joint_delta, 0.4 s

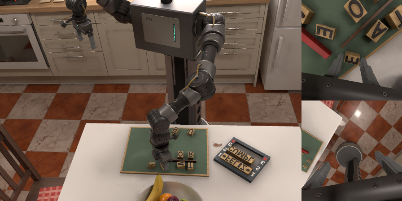R joints 156 42 -125 129 -72 44 -170, 371 -301 1192, 0 0 -100, -34 -94 0, 110. L joints 81 17 -107 55 -69 4 96, 627 233 789, 0 0 -100, 57 82 0, 41. Torso joints 735. Camera 1389 721 1999, -62 -42 -66, -48 87 -10

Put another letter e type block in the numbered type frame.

L496498499495504499497490
